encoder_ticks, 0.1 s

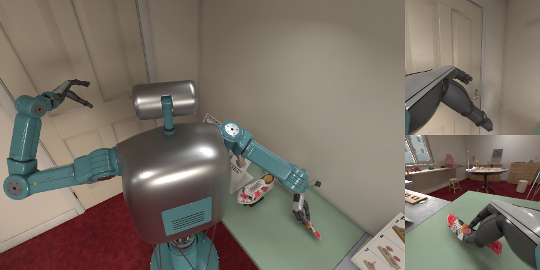R joints -63 37 38 78 56 -100 -144, -219 -578 46, -63 -26 -73, -39 92 0, 6, tips 15 30 124, 16 58 125, 6 44 69. L joints 34 68 24 126 99 -68 52, 397 275 563, 28 -76 -59, -91 -2 -41, 96, tips 15 12 123, 21 -106 124, 4 -106 125. Torso joints 350. Base. Camera -525 97 1038, 71 -27 -65, -34 -94 2
1329,2471,2480,2936,2683,912,411,6,15,30,124,16,58,125,6,44,69,2437,2821,2319,3485,3170,1276,2637,96,15,12,123,21,-106,124,4,-106,125,350,0,0,2048

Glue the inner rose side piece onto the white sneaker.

1298,2467,2559,3026,2727,861,476,0,15,34,124,16,55,124,6,44,69,2438,2821,2318,3485,3170,1277,2638,96,15,12,123,21,-106,124,4,-106,125,350,0,0,2048
